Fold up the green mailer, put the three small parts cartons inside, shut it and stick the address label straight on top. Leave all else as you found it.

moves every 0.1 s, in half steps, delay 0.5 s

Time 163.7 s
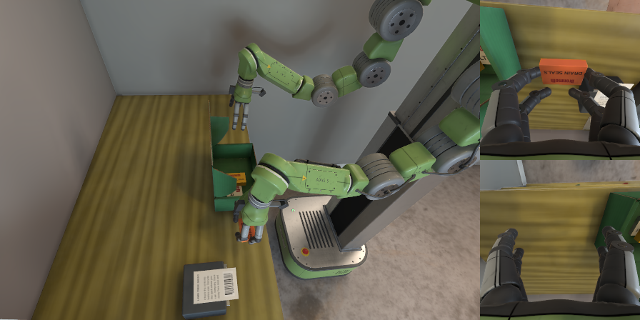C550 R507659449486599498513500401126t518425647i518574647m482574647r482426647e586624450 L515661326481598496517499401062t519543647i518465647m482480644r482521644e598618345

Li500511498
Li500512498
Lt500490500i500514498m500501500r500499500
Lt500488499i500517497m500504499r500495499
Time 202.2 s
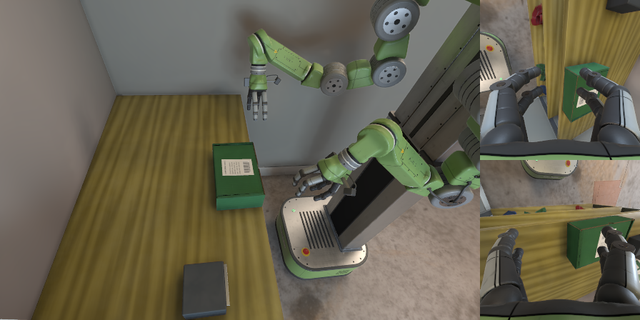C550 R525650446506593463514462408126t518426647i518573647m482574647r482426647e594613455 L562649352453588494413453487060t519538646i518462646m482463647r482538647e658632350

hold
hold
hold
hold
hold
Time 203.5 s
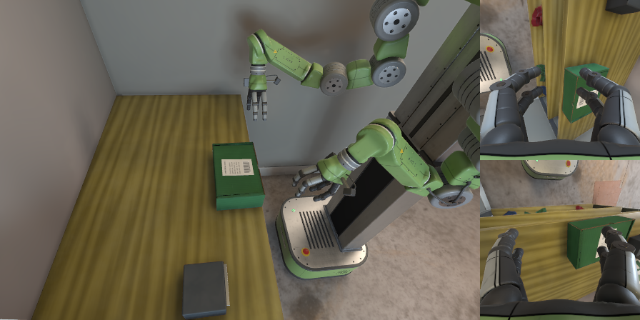C550 R525650446506593463513462408126t518426647i518573647m482574647r482426647e594613455 L562650352453588493413453487060t519538646i518462646m482463647r482538647e658632350

done
